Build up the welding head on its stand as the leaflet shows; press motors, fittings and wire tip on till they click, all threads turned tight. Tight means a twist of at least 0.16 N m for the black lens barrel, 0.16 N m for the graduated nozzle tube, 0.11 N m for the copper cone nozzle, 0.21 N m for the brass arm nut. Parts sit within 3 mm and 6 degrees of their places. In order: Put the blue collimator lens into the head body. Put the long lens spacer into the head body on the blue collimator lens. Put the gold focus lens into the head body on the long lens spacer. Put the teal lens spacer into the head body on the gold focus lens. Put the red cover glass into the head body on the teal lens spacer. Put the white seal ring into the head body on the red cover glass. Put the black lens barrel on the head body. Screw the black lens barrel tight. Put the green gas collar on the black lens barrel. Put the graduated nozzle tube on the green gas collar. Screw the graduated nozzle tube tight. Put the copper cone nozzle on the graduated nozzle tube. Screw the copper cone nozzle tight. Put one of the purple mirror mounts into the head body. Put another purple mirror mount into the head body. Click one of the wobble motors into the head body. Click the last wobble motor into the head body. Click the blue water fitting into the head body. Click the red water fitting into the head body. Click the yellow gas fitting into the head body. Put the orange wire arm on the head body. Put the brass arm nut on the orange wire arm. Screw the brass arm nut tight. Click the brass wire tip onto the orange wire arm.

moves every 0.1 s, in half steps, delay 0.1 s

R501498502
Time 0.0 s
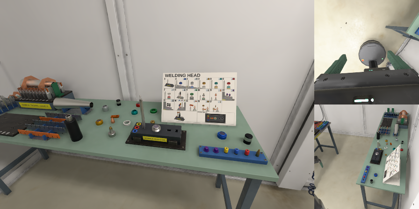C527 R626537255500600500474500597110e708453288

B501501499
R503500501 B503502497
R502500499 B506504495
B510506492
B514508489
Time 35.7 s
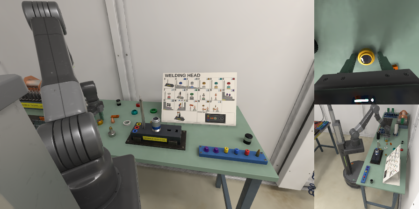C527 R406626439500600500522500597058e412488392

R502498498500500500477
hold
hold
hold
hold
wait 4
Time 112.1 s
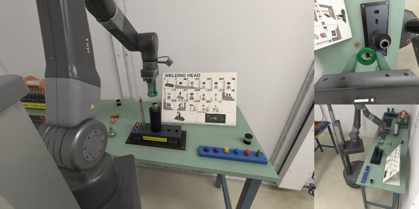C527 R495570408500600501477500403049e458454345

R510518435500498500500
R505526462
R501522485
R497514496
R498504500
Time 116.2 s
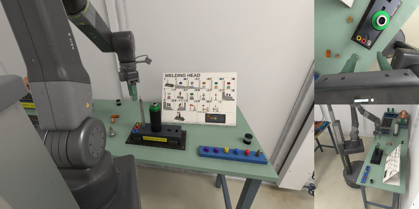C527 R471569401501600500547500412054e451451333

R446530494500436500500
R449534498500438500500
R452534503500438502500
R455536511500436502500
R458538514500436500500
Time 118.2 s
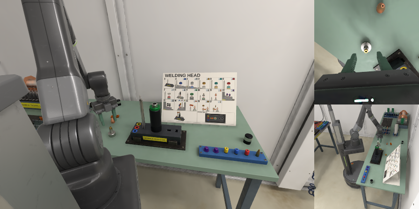C527 R435606408500600500578500562054e432464369

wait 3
R502500500
R504500499
hold
hold
R500498498
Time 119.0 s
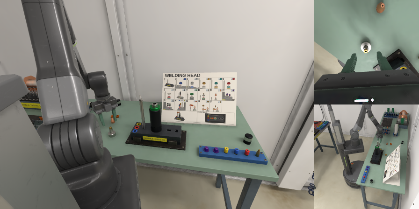C527 R435606408500600500578500562054e432464369

hold
R500506498
R500516498
R500530498
R497540496
R498546498
R500548498
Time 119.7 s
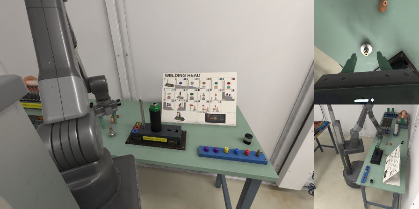C527 R435613408500600500578500562054e429468375

R502546498
R502540498
R502532498
R502522498
R500510498
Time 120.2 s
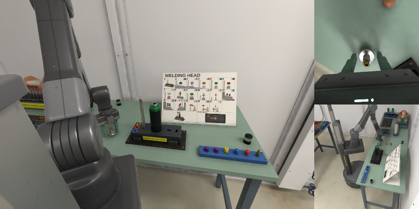C527 R435625408500600500578500562054e425477386

R500502500
hold
R502500498500500500477
hold
hold
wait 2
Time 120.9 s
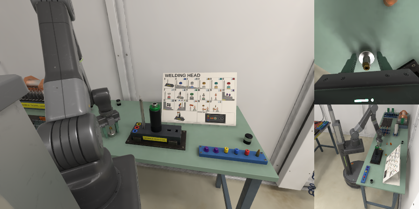C527 R435626408500600500578500562054e425478387

R500498500
hold
hold
R502482498
R504462497500498500500
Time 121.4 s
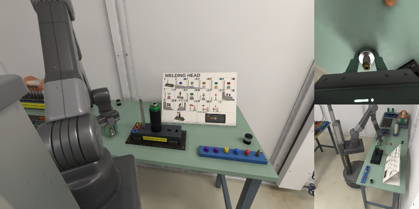C527 R435626408500600500578500562039e425478387

R518436497500486500500
R531414494500474500500
R543404492500464500500
R551404492500458500500
R556404493500454500500
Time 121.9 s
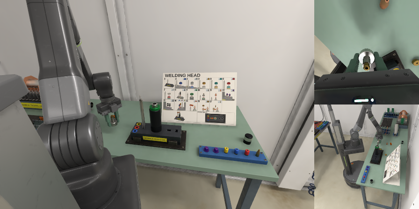C527 R442605407500600500563500578039e435464370

R555404491500452498500
R557406491500452498500
R557406491500452498500
R558406493500452498500
R560408493500452498500
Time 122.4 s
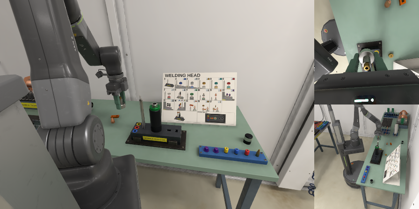C527 R458579404500600500522500598039e447453344

R568416491500448500500
R576430492500446500500
R584454492500444498500
R588478491500442498500
R592506491498444498500
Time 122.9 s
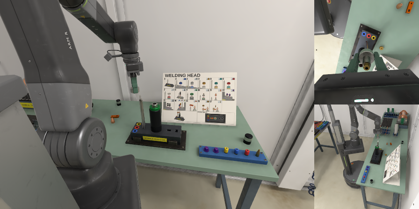C527 R478560401499600501471499596039e451450329

R592532491500448498500
R572552494500460498500
R544562496500476498500
R520552498500488498500
R506534499
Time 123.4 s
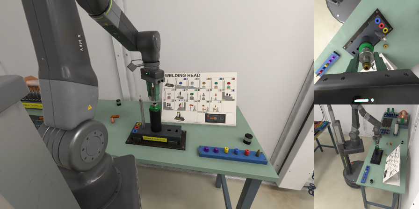C527 R497571399499600500439500579039e457452339

R500516498
hold
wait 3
R498500500
R496500501
hold
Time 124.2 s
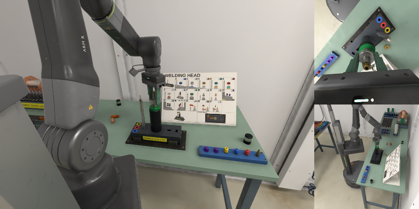C527 R497575399500600500438500578039e458453343

hold
hold
R500504498
R500508498
R500510498
R500512498
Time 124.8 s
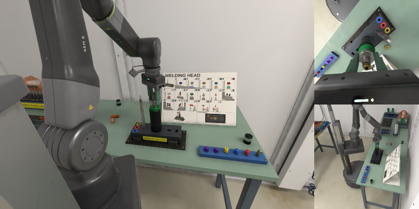C527 R497576399500600500438500578039e459453344

R500512498
R498512500
hold
R500502500502500500490
hold
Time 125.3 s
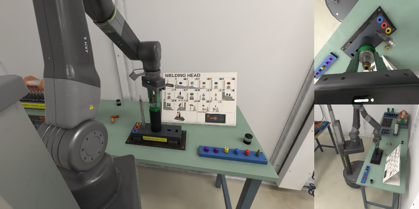C527 R497578399500600500438500578038e459454346

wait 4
R500502500500524500500
R500502500500552500500
R500502500500578500500
R500502498500600500500
R500502498500608500500
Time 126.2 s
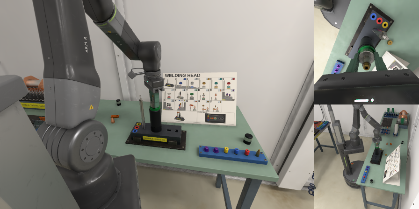C527 R497578399500600500469500595038e460454346

R500502498500610500500
R498502498500610500500
R498502498500610500500
R498502498500610500500
R498502498500610500500
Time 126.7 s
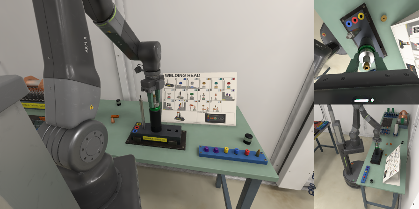C527 R497579399500600500566500575038e459454345

R498502498500610500500
R498502498500610500500
R498502498500610500500
R498502500500610500500
R496502501500610500500
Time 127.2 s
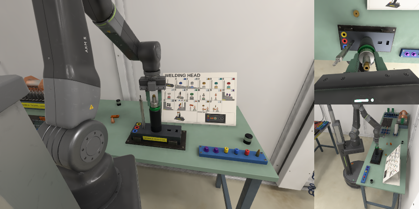C527 R496579398500600500598500481038e459454345

R496502501500612500500
R498502500500612500500
R498502500500610500500
R498502500500610500500
R498502500500610500500
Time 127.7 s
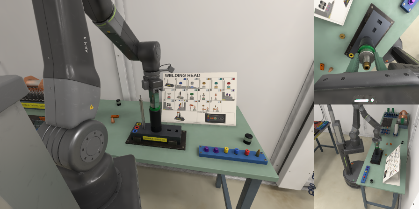C527 R496579399500600500532500405038e459454345

R498502500500610500500
R498502500500610500500
R498502500500610500500
R498502500500610500500
R498502500500610500500
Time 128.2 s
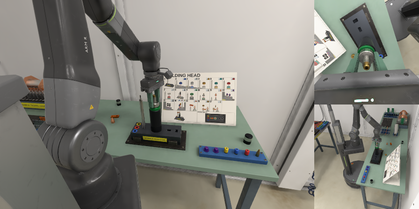C527 R496579399500600500435500424038e459454346

R498504500500608500500
R500502500502590500500
R500502500502570500500
R498502500500546500500
R498502500500526500500
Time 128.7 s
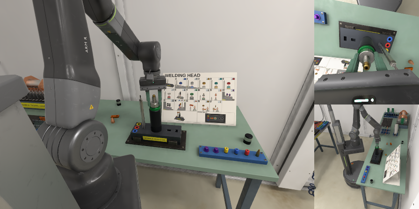C527 R497579399500600500400500507038e459454346

R498502500500514500500
hold
hold
R498504500500500500510
R498504500500500500509
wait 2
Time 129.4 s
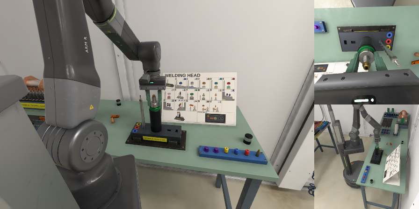C527 R497579399500600500401500515038e459454346

hold
hold
R500498498500496500500
R500496498500476500500
R500496498502450500500
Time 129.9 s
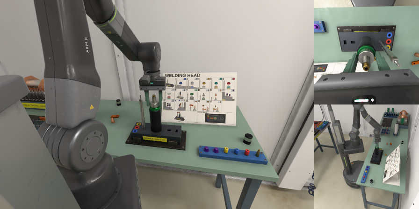C527 R496579399500600500401500514047e460454346

R498498498502422500500
R498498498500402500500
R500498498500394500500
R500500498500392500500
R498500498500392500500
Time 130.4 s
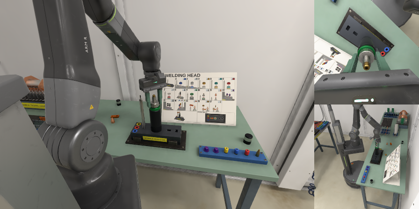C527 R496579399500600500419500442047e459454346

R498500500500390500500
R500500500500390500500
R500500498500392500500
R498498498500392500500
R498498498500392500500
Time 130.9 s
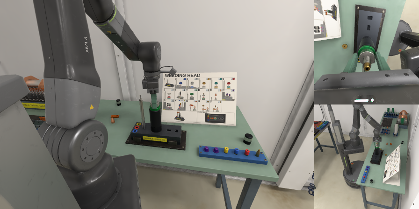C527 R497579399500600500509500400047e459454346

R500500500500392500500
R500500500500390500500
R500498498500390500500
R498498498500392500500
R498500498500392500500
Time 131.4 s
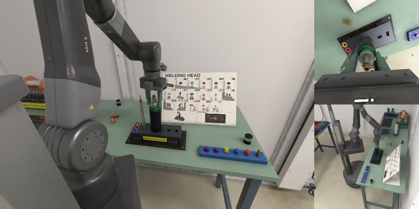C527 R497579399500600500591500459047e460454346

R498500498500390500500
R500500498502392500500
R500500498502392500500
R500498498500390498500
R498498500500394498500
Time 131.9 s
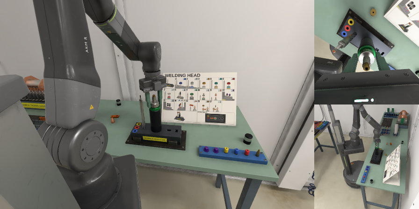C527 R496579399499600500582500558047e460454346

R498500500500412500500
R500500500500432500500
R500498498500456500500
R498498498500476500483
R498500498500488500500
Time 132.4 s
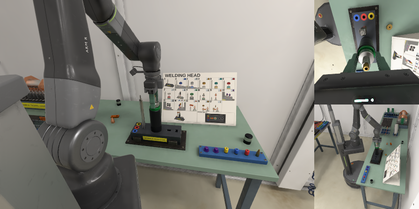C527 R496579399500600500521500598047e459454346

hold
hold
hold
R500498500
R500498500502506500500
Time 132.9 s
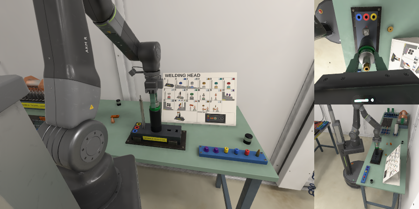C527 R496579399500600500515500599038e459454346

R500498500502526500500
R500498500500550500500
R500498500500576500500
R500498500500598500500
R500498500500608500500
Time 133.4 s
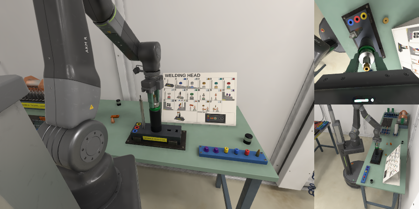C527 R496579399500600500558500581038e459454346

R500498498500608500500
R500498498500608500500
R500500498500610500500
R500500498500610500500
R498500498500608500500
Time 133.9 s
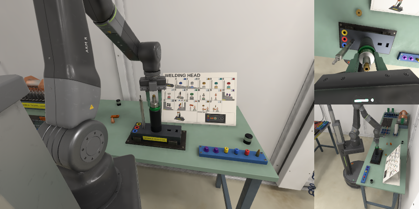C527 R497579399500600500600500490038e460454346

R498500498500608500500
R498500498500610500500
R498500498500610500500
R498500498500608500500
R498500498500608500500
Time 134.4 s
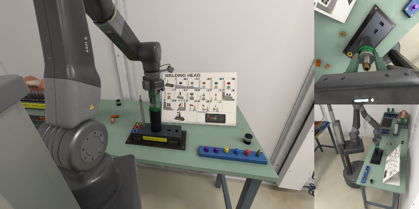C527 R497579399500600500542500409038e459454346

R498500498500608500500
R498500500500610500500
R496500501500610500500
R496500501500608500500
R498500500500608500500
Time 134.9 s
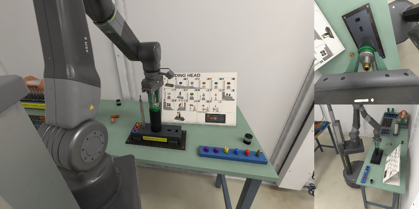C527 R497579399500600500442500418038e459454346

R498500500500610500500
R498500500500606500500
R498500500500588500500
R498500502500568500500
R498500502500546500500
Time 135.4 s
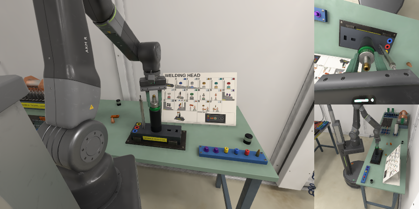C527 R497579398500600500400500498038e459454346

R498500502500526500500
R498500502500512500500
hold
hold
R498500502500498500510
R498500502500498500509
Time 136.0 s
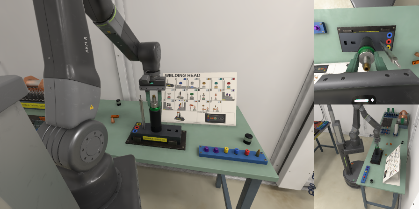C527 R496579398500600500401500516038e459454346

hold
hold
R500498498500496500500
R500498498500476500500
R500498498500450500500
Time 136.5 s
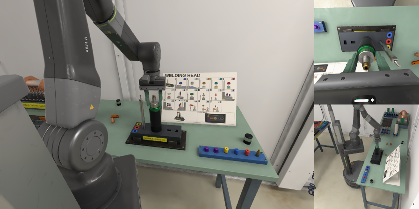C527 R496579399500600500401500515047e459454346

R498500498500422500500
R498500498500400500500
R500500498500392500500
R500498498500392500500
R500498500500392500500
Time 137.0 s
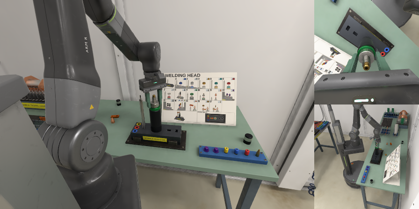C527 R496579399500600500419500442047e459454346

R498500500500392500500
R498500498500392500500
R498500498500390500500
R500498498500390500500
R500498498500392500500
